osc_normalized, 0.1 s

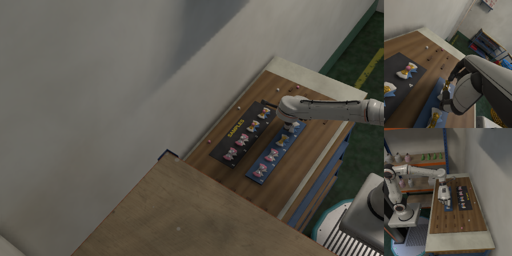R 547 -38 901, 8 -2 -100, 4 -100 2, 20, tips 24 38 155, 24 95 156, 9 64 89, -14 61 80, -31 59 73. Base. Camera 72 996 2332, 45 -42 -79, -78 -62 -12

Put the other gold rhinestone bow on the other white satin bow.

[-0.011, 0.003, -0.024, 0.000, 0.000, 0.000, 0.93, 0.000, 0.000, 0.000, 0.000, 0.000, 0.000, 0.000, 0.000, 0.000, 0.000, 0.000, 0.000, 0.000, 0.000, 0.000, 0.000, 0.000, 0.000]
